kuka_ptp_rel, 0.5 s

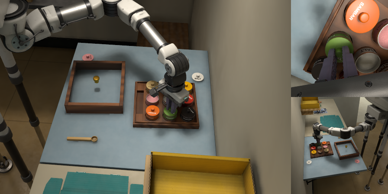R joints -24 97 100 88 82 80 81, 775 -188 67, 0 -1 -100, -59 81 0, 12. Torso joints 659. Base. Camera 573 -954 1026, 9 65 -75, 99 -11 2

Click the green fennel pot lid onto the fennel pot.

PTP_REL {A1 0.28, A2 -0.49, A3 0.42, A4 -0.45, A5 0.33, A6 -0.32, A7 0.16}
GRIP(5.7)
